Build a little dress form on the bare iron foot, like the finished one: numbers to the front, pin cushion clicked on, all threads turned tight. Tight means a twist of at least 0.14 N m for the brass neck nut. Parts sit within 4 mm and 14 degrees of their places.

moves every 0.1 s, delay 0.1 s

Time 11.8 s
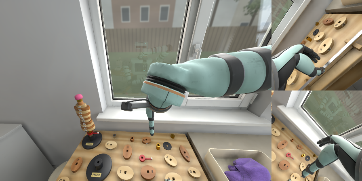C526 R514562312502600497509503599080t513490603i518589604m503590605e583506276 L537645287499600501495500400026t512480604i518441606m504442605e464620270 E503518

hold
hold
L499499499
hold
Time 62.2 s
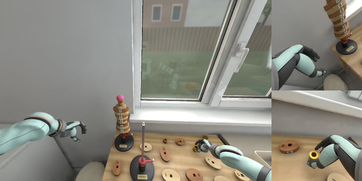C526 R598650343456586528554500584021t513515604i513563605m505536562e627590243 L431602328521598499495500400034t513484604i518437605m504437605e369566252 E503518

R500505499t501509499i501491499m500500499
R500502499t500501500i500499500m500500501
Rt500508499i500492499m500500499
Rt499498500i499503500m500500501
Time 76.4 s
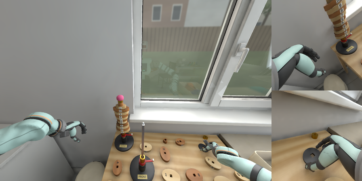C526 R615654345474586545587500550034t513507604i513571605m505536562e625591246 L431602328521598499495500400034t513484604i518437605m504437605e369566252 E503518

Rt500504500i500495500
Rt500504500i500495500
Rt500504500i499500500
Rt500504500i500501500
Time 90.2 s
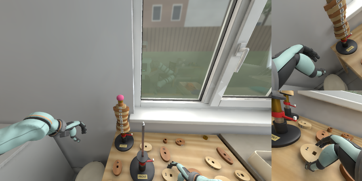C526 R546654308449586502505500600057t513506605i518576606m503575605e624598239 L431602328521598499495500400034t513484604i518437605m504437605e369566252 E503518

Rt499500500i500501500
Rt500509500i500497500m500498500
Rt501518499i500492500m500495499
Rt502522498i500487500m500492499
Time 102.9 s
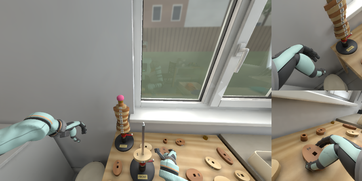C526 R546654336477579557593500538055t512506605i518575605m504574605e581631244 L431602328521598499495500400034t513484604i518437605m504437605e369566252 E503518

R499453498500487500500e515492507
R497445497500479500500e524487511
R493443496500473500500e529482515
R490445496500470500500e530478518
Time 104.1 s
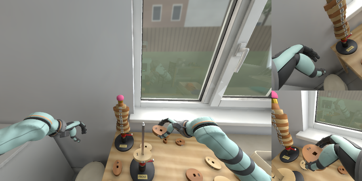C526 R531594330439579504507500600055t512506605i517575605m504574605e605602268 L431602328521598499495500400034t513484604i518437605m504437605e369566252 E503518

R478443492500476501500e489462533
R479442488500483501500e489459529
R484452486500491500500e493464521
R490464487e496473513
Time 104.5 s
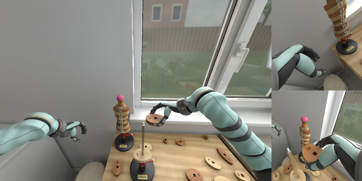C526 R521570326441579483472500596055t512506605i517575605m504574605e602584281 L431603328521598499495500400034t513484604i518437605m504437605e369566251 E503518

R495480492
hold
hold
R502499499
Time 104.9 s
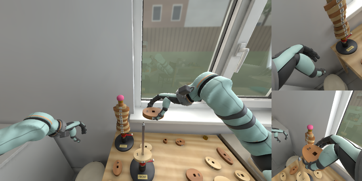C526 R518561323442579481469500595055t512506605i517575605m504574605e601576285 L431602328521598499495500400034t513484604i518437605m504437605e369566252 E503518

R500499498
R495499495
R489499492
R485500489501500500500
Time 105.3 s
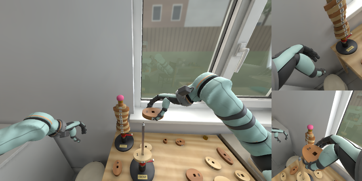C526 R517561323442579481470500595055t512506605i517575605m504574605e600576285 L431602328521598499495500400034t513484604i518437605m504437605e369566251 E503518

R484501488
R485501489
R488501491
R492501494
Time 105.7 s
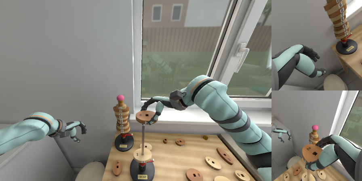C526 R510562318442579482470499595055t512506605i517575605m504574605e598575287 L431602328521598499495500400034t513484604i518437605m504437605e369566252 E503518

R496501496t503519498m500496500
R499502497
R501505498
R501507499
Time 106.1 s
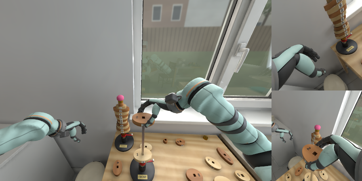C526 R508563317442579482470499595055t513506605i517575605m504574605e597576288 L431602328521598499495500400034t513484604i518437605m504437605e369566252 E503518

R501508499e498512498
R501509499e498514497
R501510499
R501506498
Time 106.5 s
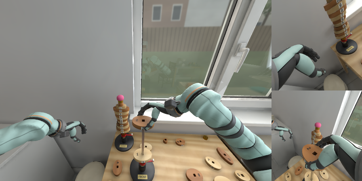C526 R508567317441579482470499595055t514506605i517575605m504574605e596580287 L431602328521598499495500400034t513484604i518437605m504437605e369566252 E503518

hold
Rt500519498
hold
R501501499
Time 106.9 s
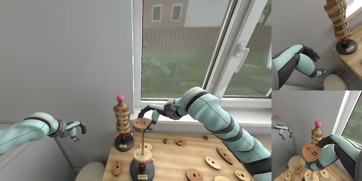C526 R508569317442579482470499595055t513506605i517575605m504574605e596582286 L431602328521598499495500400034t513484604i518437605m504437605e369566252 E503518

R501513499
R501526498
R501535498e498533486
R501539498e497536482
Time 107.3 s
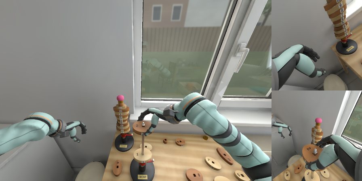C526 R508576317442579482469499595055t512506605i517575605m504574605e597587284 L431602328521598499495500400034t513484604i518437605m504437605e369566252 E503518

R500541497e497535479
R501542497e497534477
R501541498
R500541497
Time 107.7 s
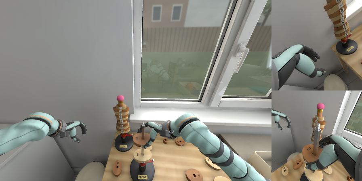C526 R508594316441579482469499595055t512507605i517575605m504574605e596603275 L431603328521598499495500400034t513484604i518437605m504437605e369566252 E503518

R500540497
R500537497t504518499
R500529497e495519481
R500520496t503513499i500488500m500496500
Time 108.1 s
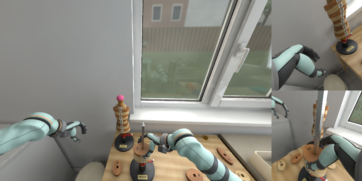C526 R508612316441579482470499595055t511507605i517576605m504575605e594613264 L431602328521598499495500400034t513484604i518437605m504437605e369566251 E503518

R500510497t500504500i500496500m500498500
R500503497t499498500i500499500m500499500
Rt499497500i499500500m500501500
Rt499497500i500501500
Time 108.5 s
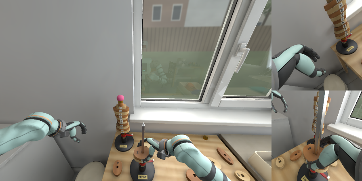C526 R508618316441579482470499595057t512508605i518578605m504577605e593617260 L431602328521598499495500400034t513484604i518437605m504437605e369566251 E503518

Rt500496500i500501500m500501500
Rt500492499i500504500m500504500
Rt501488499i500509499m500509500
Rm500509500
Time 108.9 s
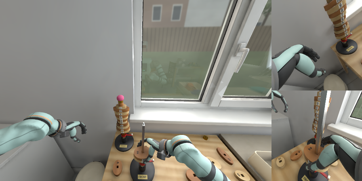C526 R508618316442579482469499595064t511503605i518581605m504580605e593617261 L431602328521598499495500400034t513484604i518437605m504437605e369566252 E503518

Rt501494500i500503500m500504500
Ri500498501m500499500
hold
hold
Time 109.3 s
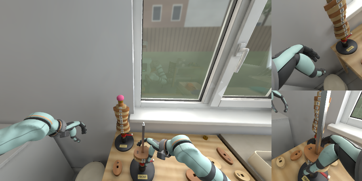C526 R508618316442579482469499595080t512493604i518587604m503587605e593617261 L431602328521598499495500400034t513484604i518437605m504437605e369566252 E503518

hold
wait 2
R506488501
R512480505t500501500i500499500m500499500
R521488516501500499500i500498500m500498500
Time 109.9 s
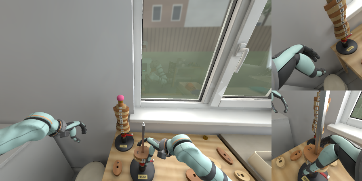C526 R509616316442579482470499595079t512493604i518585605m503586605e594616262 L431602328521598499495500400034t513484604i518437605m504437605e369566252 E503518

R528502528501501498500t500501500
R528516534501501497500e502498501
R524527535501502497500
R512537531501502496500
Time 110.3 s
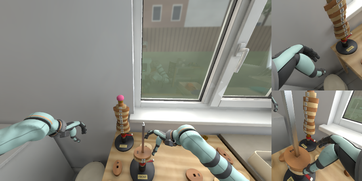C526 R519617327444581483470499595076t512495604i518583605m504584605e598612264 L431602328521598499495500400034t513484604i518437605m504437605e369566252 E503518

R501543527501502495500
R492545524502502496500
R487543522502502496500
R488535518
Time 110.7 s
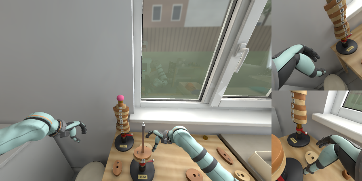C526 R521635340448584485473500596076t512495604i518583605m504584605e591615265 L431602328521598499495500400034t513484604i518437605m504437605e369566252 E503518

R491525513501501498500
R496513506
hold
hold
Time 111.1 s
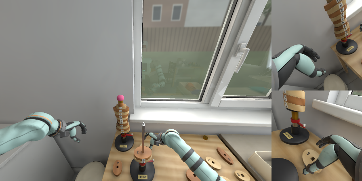C526 R517647347450586486474500596076t512495604i518583605m504584605e584617267 L431602328521598499495500400034t513484604i518437605m504437605e369566251 E503518

R500498499
R500499499t500501500i500499500m500499500
R500504499
R500509499t500503500i500498500m500497500
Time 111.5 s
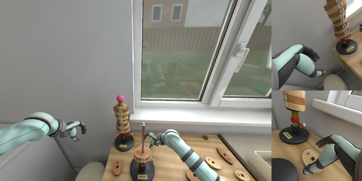C526 R517647347450586487474500597075t512495604i518583605m504583605e583617267 L431602328521598499495500400034t513484604i518437605m504437605e369566252 E503518

R500511499t500505501i500496501
R500511499t500502500i500497500m500497500
R501509499t500502500i500498500m500499500
R501505499t500509501i500495501m500497501
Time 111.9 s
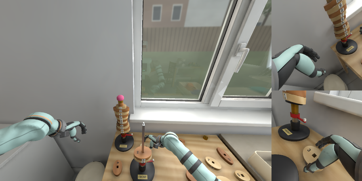C526 R517653347450586487474500597068t513499605i518579606m504580605e582618266 L431602328521598499495500400034t513484604i518437605m504437605e369566252 E503518

R501502499t500501500i501500500m500499500
R501500499500499500500t500507500i500495500m500496500
Rt500497499i500501499m500499500
Rt500502500i500499500m500498500
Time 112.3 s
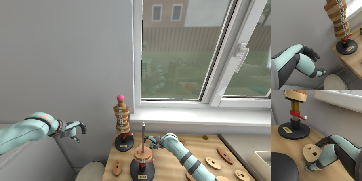C526 R517654347450586486473500596060t513504605i518576606m504578605e582619266 L431602328521598499495500400034t513484604i518437605m504437605e369566252 E503518

Rt501510500i500494500m500495500
Rt501519499i500488500m500492499
Rt501519498i499487499m500492499
Rt501519497i499485499m500493499
Rt501519497i499484499m500492499
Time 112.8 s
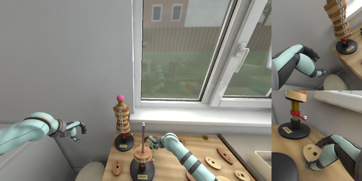C526 R517654347450586486473500596053t513508605i518574605m504573605e582619266 L431602328521598499495500400034t513484604i518437605m504437605e369566252 E503518

Rt501520497
hold
hold
R500484499
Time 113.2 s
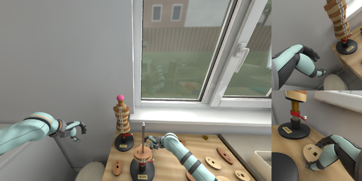C526 R517654347450586486473500596053t512507604i518574605m503572605e582619266 L431602328521598499495500400034t513484604i518437605m504437605e369566252 E503518

R500468499
R500454496e507491507
R500444493
R499439490500499500500
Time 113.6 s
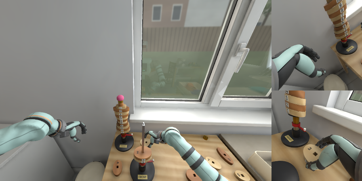C526 R517639346450586486473500596053t512507604i518574605m503572605e584616268 L431602328521598499495500400034t513484604i518437605m504437605e369566252 E503518

R498438488
R498437487500498500500
R498437486
R497437486499498501500
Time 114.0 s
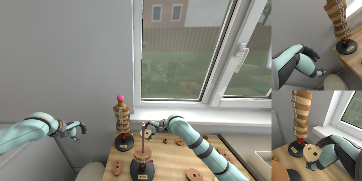C526 R516612341451586486472499596053t512507604i518574605m503572605e590607274 L431602328521598499495500400034t513484604i518437605m504437605e369566252 E503518

R497437486499498501500e505466521
R496437484500498500500e503464520
R495438482500498500500e503460520
R494439480
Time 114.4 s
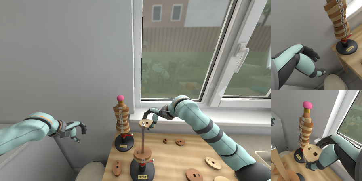C526 R514586335451586485470499595053t512507604i518574605m503572605e593593283 L431603328521598499495500400034t513484604i518437605m504437605e369566252 E503518

R494443478500498501500
R495453480
R496466484
R498481491e497487504
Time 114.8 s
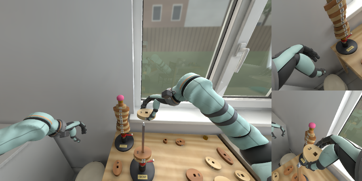C526 R511563326451586484468499595053t512507604i518574605m503572605e595574289 L431602328521598499495500400034t513484604i518437605m504437605e369566252 E503518

R500493497e497498502
Re498501501
hold
R501499497
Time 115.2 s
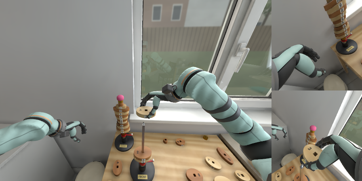C526 R510561325451586484468500595053t512507604i518574605m503572605e594570290 L431602328521598499495500400034t513484604i518437605m504437605e369566251 E503518

R499499491500500500500
R496500486
R495501483
R495502483501500500500
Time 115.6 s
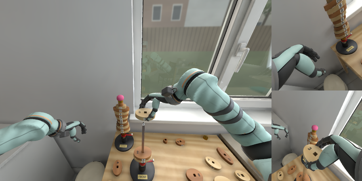C526 R509561321451586484468500595053t512507604i518574605m503572605e595570290 L431602328521598499495500400034t513484604i518437605m504437605e369566251 E503518

R497502487
R499502492
R500503495t503520498
R501505498e498508499
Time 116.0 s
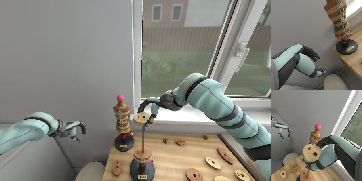C526 R508563317451586485468499595053t512507604i518574605m503572605e596570290 L431602328521598499495500400034t513484604i518437605m504437605e369566252 E503518

R501507499e498510499
R501508498e499510498
R501510498e499511498
R501510499
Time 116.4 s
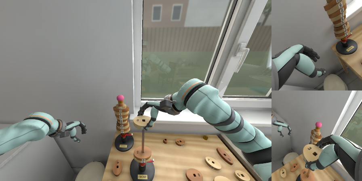C526 R508567317451586485468499595053t513507605i518573605m503572605e596573289 L431602328521598499495500400034t513484604i518437605m504437605e369566252 E503518

R501506499
Rt500521498i500486499m500494500
hold
hold
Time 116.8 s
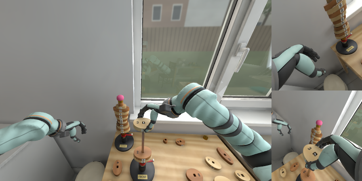C526 R507569317451586484468499595053t513507605i518573605m503572605e596576288 L431602328521598499495500400034t513484604i518437605m504437605e369566251 E503518

R501512499
R501525498
R501532498e499530489
R501536498e498533487
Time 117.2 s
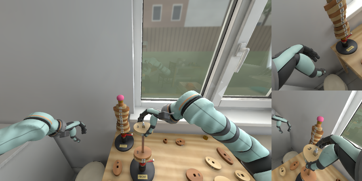C526 R508577316451586484468499595053t512507605i518573605m503572605e596581287 L431602328521598499495500400034t513484604i518437605m504437605e369566252 E503518

R500538497e498534485
R500538497e498533483
R501538498e498531481
R501538497t503520498e498530479
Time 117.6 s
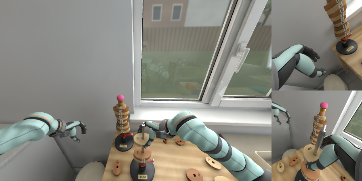C526 R507594316451586484468499595053t511507605i518573605m503573605e596595280 L431602328521598499495500400034t513484604i518437605m504437605e369566251 E503518

R500535497e497527480
R500532497e497523482
R500526496e497517485
R500518496t503514499i499488500m500494500e498512489
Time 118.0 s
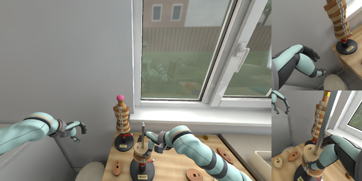C526 R507609316451586485468499595053t511508605i518574605m503573605e595607271 L431602328521598499495500400034t513484604i518437605m504437605e369566251 E503518

R499509496t501504500i500496500m500497500
Rt500499500i500499500m500499500
R500499497t499497500i500501500m500501500
Rt499496500i500501500
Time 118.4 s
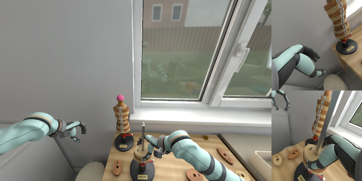C526 R507613316451586485468499595055t512509605i518576605m503576605e595610268 L431602328521598499495500400034t513484604i518437605m504437605e369566251 E503518

Rt500496500i500501500m500501500
Rt500493500i500504500m500503500
Rt501489500i500509500m500509500
Rm501509500
